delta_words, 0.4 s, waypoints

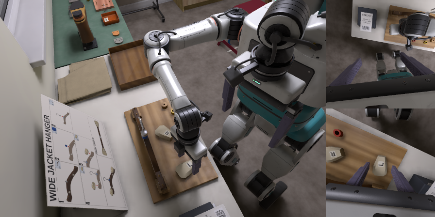R 21 755 366, 0 100 0, 56 0 -83, 72. L 165 460 319, 0 100 0, -61 0 79, 128. Base. Camera 820, -7 77 63, 100 9 0

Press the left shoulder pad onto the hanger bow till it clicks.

R down 37 near 1 ccw 1 B500500500
